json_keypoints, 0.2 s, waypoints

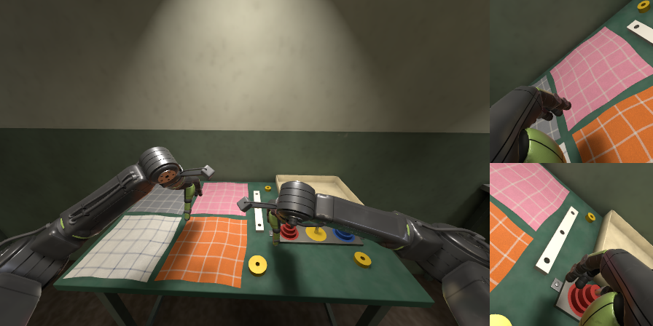R 477 -70 910, 0 0 -100, 100 1 0, 67, tips 15 5 124, 24 88 126, 7 88 125, -10 40 66, -21 39 59. L 534 190 952, 0 0 -100, -100 0 0, 96, tips 15 12 123, 21 -106 124, 4 -106 125, -13 -107 122, -28 -104 102. Base. Camera 115 4 1310, 90 3 -44, 4 -100 0
{"right": {"points": [476.3, -69.5, 1030.2, 433.3, -70.2, 910.0, 520.5, -69.3, 910.4], "thumb": [14.9, 5.4, 124.0], "index": [23.8, 87.7, 125.6], "middle": [6.6, 87.5, 124.9], "ring": [-9.9, 40.0, 66.0], "little": [-21.3, 38.7, 59.4]}, "left": {"points": [534.9, 190.1, 1072.2, 476.5, 190.0, 952.4, 592.5, 190.2, 952.0], "thumb": [15.1, 12.0, 123.1], "index": [21.1, -105.7, 124.2], "middle": [4.0, -106.2, 125.3], "ring": [-12.5, -106.9, 121.5], "little": [-28.1, -104.4, 102.2]}, "base": [0.0, 0.0, 0.000]}

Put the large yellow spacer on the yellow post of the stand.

{"right": {"points": [446.6, -41.1, 1026.2, 403.2, -41.9, 906.2, 490.1, -41.0, 906.2], "thumb": [15.0, 5.4, 124.0], "index": [23.7, 87.3, 125.5], "middle": [6.5, 87.7, 124.9], "little": [-21.1, 38.6, 59.4]}, "left": {"points": [534.8, 190.5, 1072.2, 476.4, 190.2, 952.3, 592.4, 190.4, 952.0]}, "base": [-0.1, 0.2, 0.000]}
